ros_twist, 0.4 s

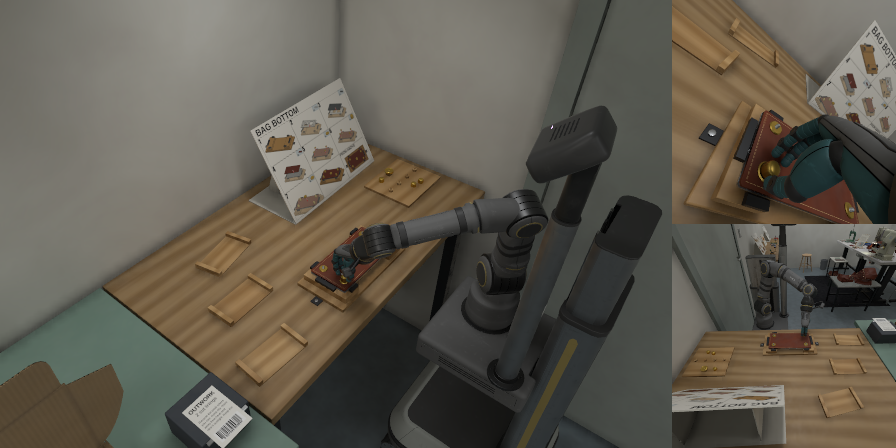R 358 271 63, 0 1 -100, 95 -32 0, 20, tips 11 23 104, 21 56 105, 4 55 105. Base. Camera -179 1008 1006, 46 -60 -65, -79 -62 1

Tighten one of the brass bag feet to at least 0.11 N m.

twist: {linear: {x: 0.001, y: -0.001, z: -0.004}, angular: {x: -0.02, y: 0.00, z: 1.53}}
gripper: {position: 0.021}
thumb: {thumb_x: 0.000, thumb_y: 0.000, thumb_z: 0.000}
index: {index_x: -0.002, index_y: 0.000, index_z: 0.000}
middle: {middle_x: 0.003, middle_y: 0.000, middle_z: 0.003}
cmd_vel: {linear: {x: 0.000, y: 0.000}, angular: {z: 0.000}}
